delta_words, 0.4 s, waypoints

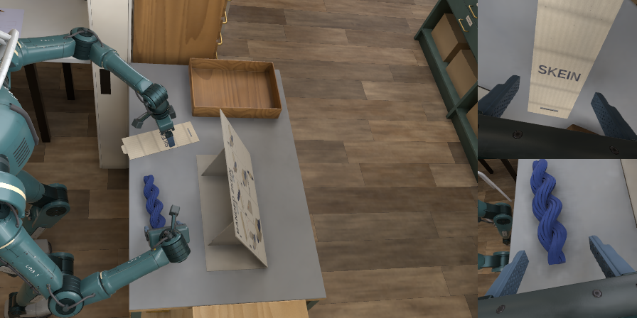R 39 1393 633, -17 77 62, 96 -1 27, 86. L 20 1399 994, 22 97 9, -42 1 91, 101. Base. Camera 1448, 16 83 54, 98 -19 0

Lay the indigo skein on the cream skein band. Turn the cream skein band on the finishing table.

R left 13 down 33 away 22 tipaway 0 close 41 L left 2 down 39 near 1 tipaway 0 B500500500
